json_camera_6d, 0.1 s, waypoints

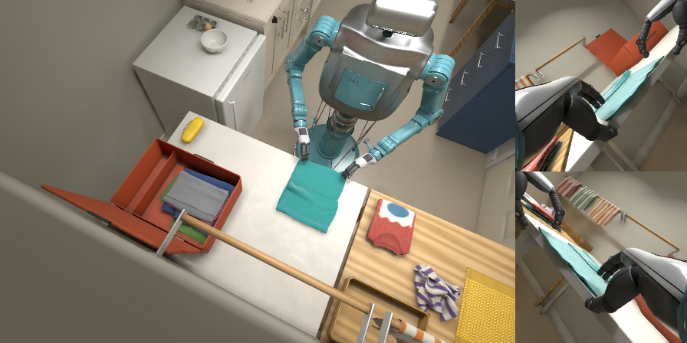R 227 -78 1416, 1 89 46, 4 46 -89, 52, tips 15 13 124, 21 80 125, 4 81 125. L 431 12 1379, -51 65 56, 62 -17 76, 52, tips 15 -13 125, 21 -80 125, 4 -80 125. Base. Camera 1278, 2 -41 -91
{"right": {"position": [0.227, -0.078, 1.416], "rotation": [0.999, -0.028, 0.025, 0.035, 0.463, -0.886], "gripper": 0.052, "thumb": [0.015, 0.013, 0.124], "index": [0.021, 0.080, 0.125], "middle": [0.004, 0.081, 0.125]}, "left": {"position": [0.431, 0.012, 1.379], "rotation": [-0.591, -0.740, 0.322, 0.623, -0.165, 0.764], "gripper": 0.052, "thumb": [0.015, -0.013, 0.125], "index": [0.021, -0.080, 0.125], "middle": [0.004, -0.080, 0.125]}, "base": [0.000, 0.000, 0.000]}

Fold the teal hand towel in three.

{"right": {"position": [0.230, -0.065, 1.444], "rotation": [0.999, 0.035, 0.005, -0.008, 0.374, -0.927], "gripper": 0.052, "thumb": [0.015, 0.014, 0.124], "index": [0.021, 0.080, 0.125], "middle": [0.004, 0.080, 0.125]}, "left": {"position": [0.430, 0.022, 1.408], "rotation": [-0.648, -0.700, 0.302, 0.540, -0.142, 0.830], "gripper": 0.052, "thumb": [0.015, -0.013, 0.125], "index": [0.021, -0.080, 0.125], "middle": [0.004, -0.080, 0.125]}, "base": [0.000, 0.000, 0.000]}
